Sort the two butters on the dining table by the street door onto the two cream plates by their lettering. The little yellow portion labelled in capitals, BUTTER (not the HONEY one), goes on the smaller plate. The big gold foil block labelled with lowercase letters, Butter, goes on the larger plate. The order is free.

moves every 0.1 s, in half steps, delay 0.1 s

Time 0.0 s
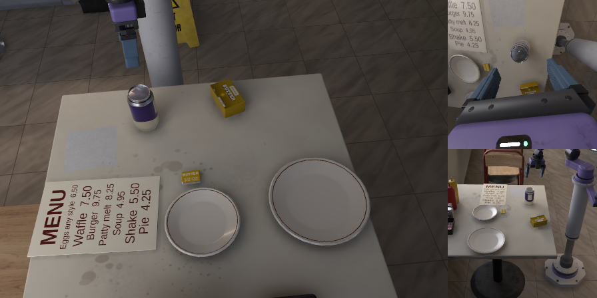C555 R444652424494599489469509595094e427545471

hold
R518510506498488504500
R545524518496470514500
R570536526493454521500
R583546531490442523500
R589552531486438521500
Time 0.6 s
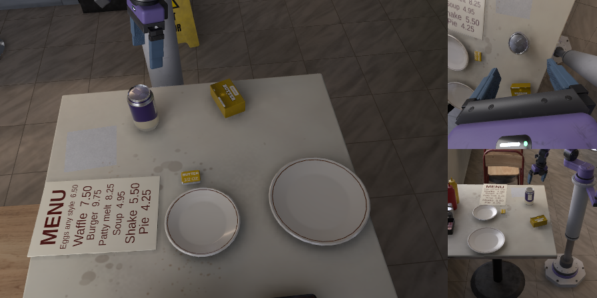C555 R457659429486597480440507579094e440547466

R589554531483438521484
R587556528481438521500
R584556525478438518500e598556524
R579554522476438512500
R573550518475438510500
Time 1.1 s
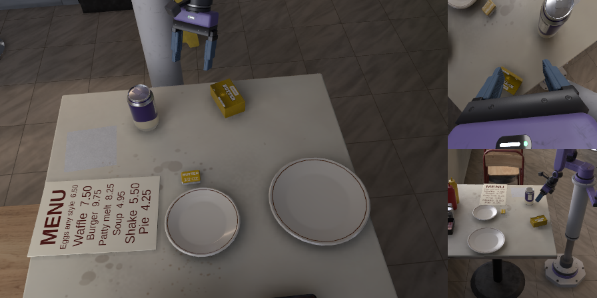C555 R481675437488588453405503530078e469560469

R567546516474438506500e571558538
R558542512474438503500e570558533
R549534510474442500500e561556528
R537526508478446498500e546554522
R525520506482454497500e536548512
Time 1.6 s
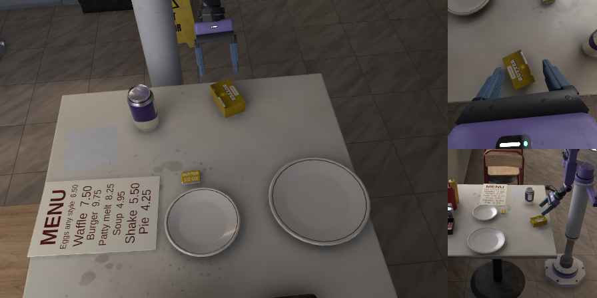C555 R495686440518573434403500474078e486577478

R515512503486464496500e524540504
R508506501492478496500
R503502500496490498500
hold
R500500500
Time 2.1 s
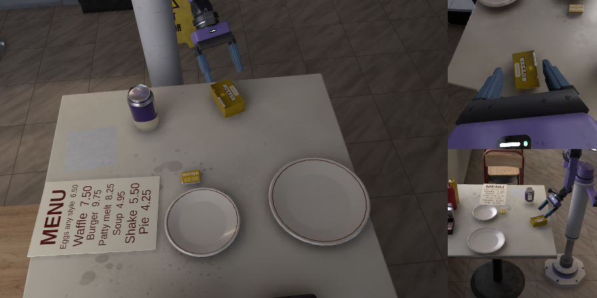C555 R498688441532568434410500456078e490582478

hold
R502512493
R505528481500502500500
R506540475
R505542478e524546473
R505538483e525540480
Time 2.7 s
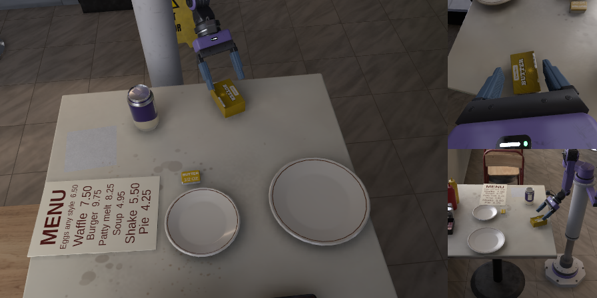C555 R499693437531568433410500457078e492588474

R504530492
R500520497
hold
hold
R500500500500502500497
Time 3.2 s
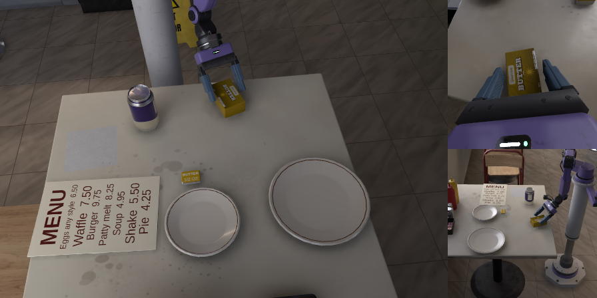C555 R499700435531568433410500457078e496596471

hold
R500500500500500500500
R500500500500500500497
hold
R500500500500500500497
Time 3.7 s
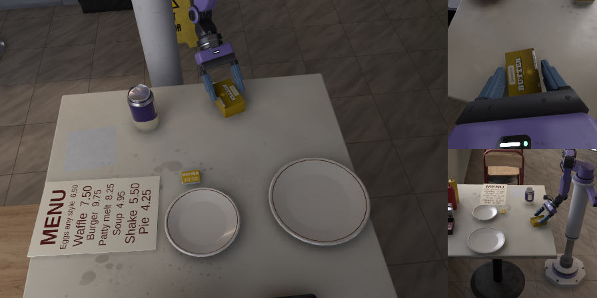C555 R499700435531568433409500458072e496596471

hold
R500500500500500500497
hold
R500500500500500500497
hold
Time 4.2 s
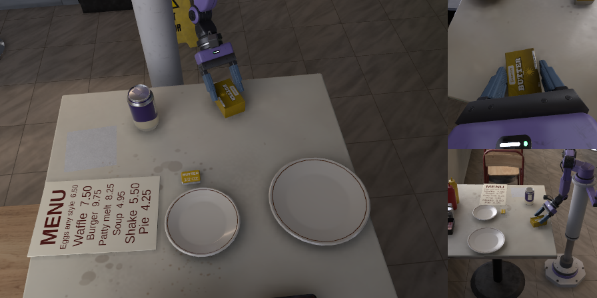C555 R499700435531568433409500458063e496596471

R500500500500500500497
hold
R500500500500500500497
hold
R500500500500500500497
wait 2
R508470488
R518444475500500500497
R532438454
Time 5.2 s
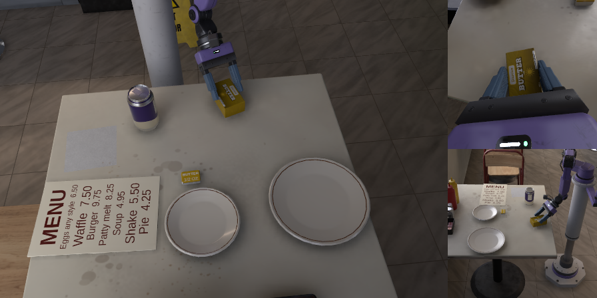C555 R501696433531568433409500458061e493589469

R544446434
R554458421
R556468417
R555476415
R558482415
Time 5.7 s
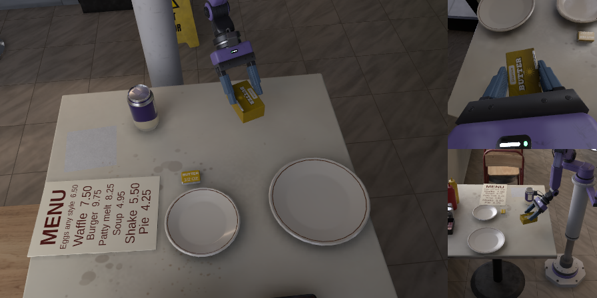C555 R514684413531568433409500458061e486579454

R559486414
R558488415
R558492415
R558498415
R559500414
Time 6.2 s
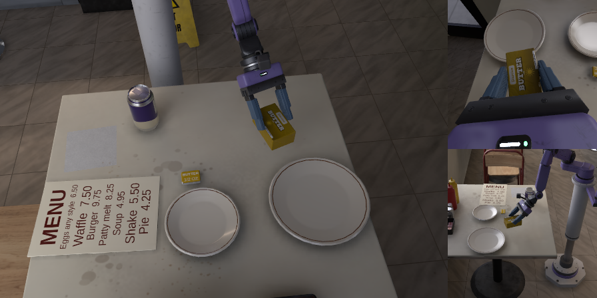C555 R530681389531568433409500458061e488582442

R559504414
R559508417
R557514418
R552518425
R546524435
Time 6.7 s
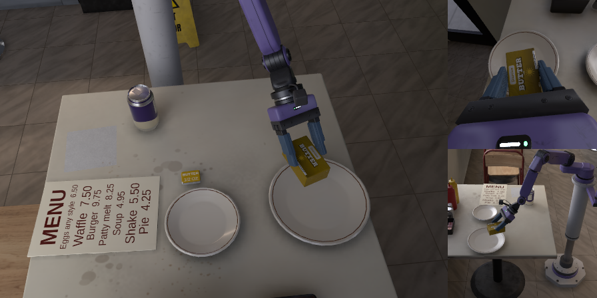C555 R546684366531568433409500458061e496594430

R533530455
R522532473
R510520487
hold
hold
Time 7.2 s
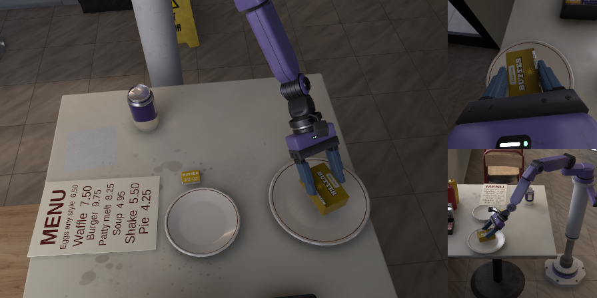C555 R552690356531568433409500458061e501603427

hold
R500514500
R500528500
R500530503
R500524503
R501518502
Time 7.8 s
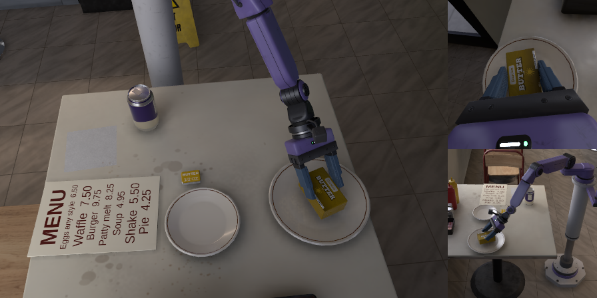C555 R552695356531568433409500458061e501607426

R500514500
R502506499
R500502500
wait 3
R500502500500500500523
hold
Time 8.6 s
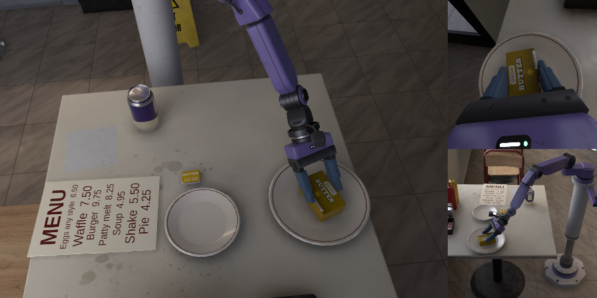C555 R552698356531567433409500458061e501610426

hold
hold
R500500500
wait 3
R497468500
R491434502
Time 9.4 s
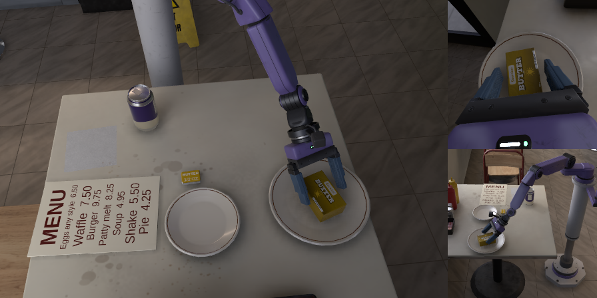C555 R552698357531568433409500458084e501608426

R468424511500502500500
R441430519500504500500
R419450524499508498500
R404472528497510500478
R398490530497512500500
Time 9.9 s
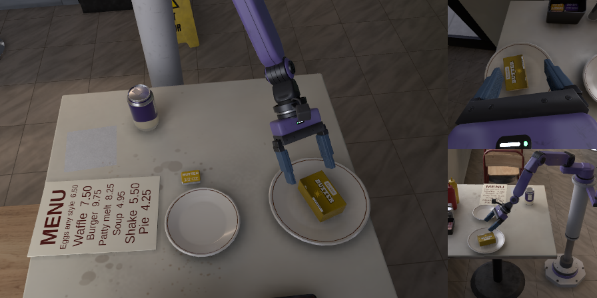C555 R537680361529567431408500462084e488589430

R398500530499512498500
R397508531500512500500
R397510531498512501500
R400514532497510500500
R398518530497510500500
